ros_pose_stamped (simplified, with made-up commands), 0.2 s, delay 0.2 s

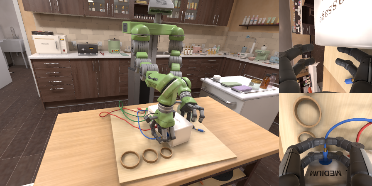R 631 -480 43, 0 -2 -100, -98 18 -1, 0, tips 19 -6 130, 18 7 130, -18 10 128, -18 -11 129. L 684 -325 86, 73 -50 -46, -46 12 -88, 49, tips 18 32 131, 18 -33 132, -18 -33 132, -18 32 132. Base. Camera 947 -858 479, -72 56 -41, 60 80 5
right_pose: {position: {x: 0.6310, y: -0.4804, z: 0.0428}, orientation: {x: 0.642, y: -0.767, z: 0.009, w: 0.006}}
right_gripper: {position: 0.0000}
right_thumb: {thumb_x: 0.0187, thumb_y: -0.0060, thumb_z: 0.1298}
right_index: {index_x: 0.0184, index_y: 0.0069, index_z: 0.1300}
right_middle: {middle_x: -0.0184, middle_y: 0.0095, middle_z: 0.1285}
right_ring: {ring_x: -0.0184, ring_y: -0.0111, ring_z: 0.1285}
left_pose: {position: {x: 0.6838, y: -0.3250, z: 0.0859}, orientation: {x: -0.458, y: 0.721, z: -0.479, w: 0.205}}
left_gripper: {position: 0.0491}
left_thumb: {thumb_x: 0.0179, thumb_y: 0.0324, thumb_z: 0.1313}
left_index: {index_x: 0.0184, index_y: -0.0327, index_z: 0.1322}
left_middle: {middle_x: -0.0184, middle_y: -0.0327, middle_z: 0.1322}
left_ring: {ring_x: -0.0184, ring_y: 0.0325, ring_z: 0.1322}
base: {forward: 0.0000, left: 0.0000, turn_left: 0.000}

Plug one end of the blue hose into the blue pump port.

right_pose: {position: {x: 0.6330, y: -0.4696, z: 0.0414}, orientation: {x: 0.644, y: -0.765, z: 0.005, w: 0.004}}
right_thumb: {thumb_x: 0.0180, thumb_y: 0.0168, thumb_z: 0.1093}
right_index: {index_x: 0.0184, index_y: -0.0265, index_z: 0.0965}
right_middle: {middle_x: -0.0184, middle_y: -0.0219, middle_z: 0.1002}
right_ring: {ring_x: -0.0184, ring_y: 0.0212, ring_z: 0.1014}
left_pose: {position: {x: 0.6830, y: -0.3296, z: 0.0871}, orientation: {x: -0.460, y: 0.718, z: -0.482, w: 0.203}}
left_gripper: {position: 0.0502}
left_thumb: {thumb_x: 0.0181, thumb_y: 0.0327, thumb_z: 0.1325}
left_index: {index_x: 0.0184, index_y: -0.0327, index_z: 0.1323}
left_middle: {middle_x: -0.0184, middle_y: -0.0327, middle_z: 0.1323}
left_ring: {ring_x: -0.0184, ring_y: 0.0327, ring_z: 0.1323}
base: {forward: 0.0000, left: 0.0001, turn_left: 0.000}
